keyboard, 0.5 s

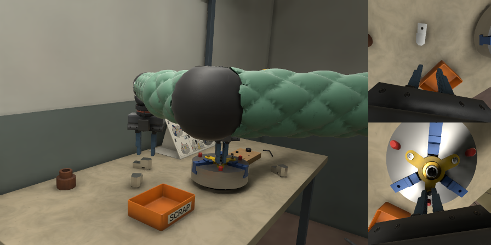R 145 344 1019, 0 100 0, 98 0 21, 12. L -109 301 941, 0 100 0, 99 0 -11, 35. Base. Camera 451, 1 21 98, 100 -5 0

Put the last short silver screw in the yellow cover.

R> e58 x12
